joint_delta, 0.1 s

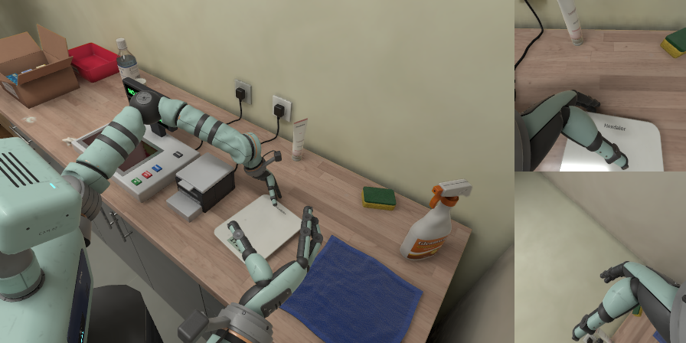R joints 73 71 -11 122 -123 42 -63, 473 -112 441, 8 98 18, 99 -9 8, 81, tips 13 -10 103, 18 89 104, 3 90 105. L joints 111 76 -104 96 113 -62 141, 607 254 48, 21 -66 -72, -36 -74 58, 81, tips 13 10 103, 18 -89 104, 2 -87 106. Torso joints 187. Camera 389 -363 780, 18 70 -69, 97 -25 0

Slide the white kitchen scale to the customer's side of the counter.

L500501500501501499501500t500500500i500500500m500501500
